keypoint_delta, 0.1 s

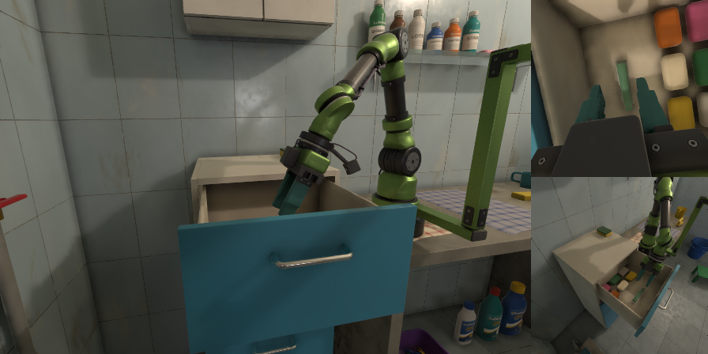R 33 172 473, -45 89 -9, -20 0 98, 42. Camera 337, 0 22 97, 100 2 0

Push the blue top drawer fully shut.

R492448479528513506527513506
